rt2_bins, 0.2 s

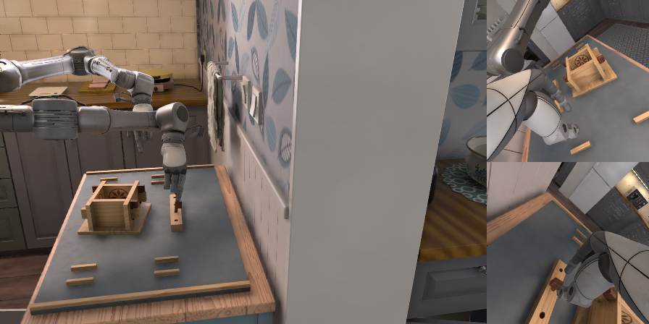R 748 -49 916, -8 -1 -100, 13 -99 0, 13, tips 15 30 134, 16 71 135, 7 47 81, -11 43 71. L 600 199 975, 2 -10 -99, -18 98 -11, 14, tips 15 -29 134, 16 -71 136, 7 -47 80, -11 -43 71. Base. Camera 893 -1191 1467, 4 93 -37, 100 -4 0

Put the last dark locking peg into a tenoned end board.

0 128 128 118 128 128 129 236 128 131 128 128 125 128 128 128 128 128 128 128 128 128 128 128 128 128 220 128 128 128 128 128 128 128 128 128 128 128 128 128 128 128
